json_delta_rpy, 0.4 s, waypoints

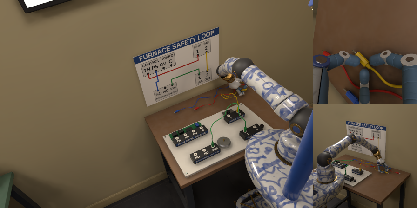R 634 -204 8, -8 -59 -80, 11 79 -60, 20, tips 0 -18 133, 17 8 132, -16 8 132. Base. Camera -289 593 947, 76 -16 -63, -35 -92 -19

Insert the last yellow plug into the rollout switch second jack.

{"arm": {"position": {"x": 0.0, "y": 0.0, "z": -6.0}, "rotation": {"roll": 0.0, "pitch": 0.0, "yaw": 0.2}, "grip": 0.06, "thumb": {"thumb_x": 0.0, "thumb_y": 5.1, "thumb_z": 0.0}, "index": {"index_x": -6.6, "index_y": -2.0, "index_z": 0.8}, "middle": {"middle_x": 6.0, "middle_y": -2.9, "middle_z": 0.8}}, "base": {"forward": -0.1, "left": 0.0, "turn_left": 0.0}}
